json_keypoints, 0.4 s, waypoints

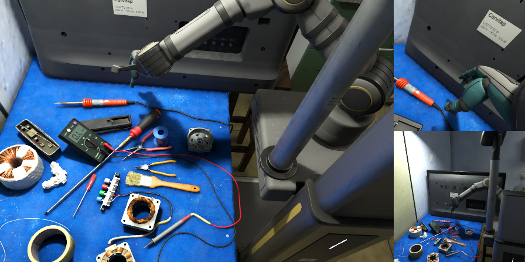R 211 537 140, 2 27 -96, 99 11 6, 59, tips 13 7 105, 17 86 105, 3 71 106. Camera -411 410 813, 55 -7 -83, 2 -99 10
{"arm": {"points": [208.2, 503.6, 255.0, 172.0, 532.1, 137.3, 250.3, 541.0, 141.9], "thumb": [12.8, 6.7, 104.7], "index": [17.5, 85.7, 105.4], "middle": [3.5, 70.8, 105.5]}}

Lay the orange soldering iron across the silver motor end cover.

{"arm": {"points": [202.7, 573.8, 202.1, 170.5, 605.3, 85.1, 242.4, 614.2, 90.2], "thumb": [12.8, 10.8, 104.7], "index": [17.5, 87.3, 104.8], "middle": [3.5, 67.3, 105.5]}}
